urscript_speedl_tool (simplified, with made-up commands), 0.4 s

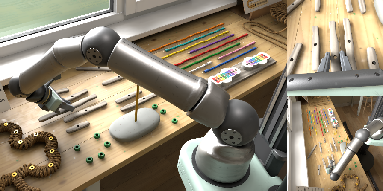R -223 830 891, 53 73 43, 63 0 -78, 24. Base. Camera 1617, 4 65 76, 100 -7 0

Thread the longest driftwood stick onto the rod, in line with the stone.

speedl(in_tool([0.132, 0.072, -0.094, 0.00, 0.00, 0.00]), a=5)
rq_move(255)
set_base([0.000, 0.000, 0.000])
